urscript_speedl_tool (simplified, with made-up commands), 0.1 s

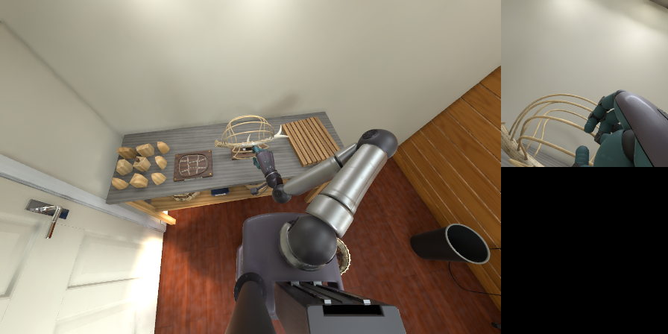R 13 659 446, -42 58 70, -10 -80 59, 9, tips 17 30 106, 18 64 108, 6 43 74, -10 40 66, -22 39 59. Base. Head 0 60. Camera 866, 0 87 50, 100 0 0

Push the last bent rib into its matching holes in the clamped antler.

speedl(in_tool([-0.003, -0.002, 0.003, 0.03, 0.01, 0.02]), a=5)
rq_move(232)
set_thumb([0.000, 0.000, 0.000])
set_index([0.000, 0.000, 0.000])
set_middle([0.000, 0.000, 0.000])
set_ring([0.000, 0.000, 0.000])
set_little([0.000, 0.000, 0.000])
set_base([0.000, 0.000, 0.00])
set_head([0.00, 0.00])
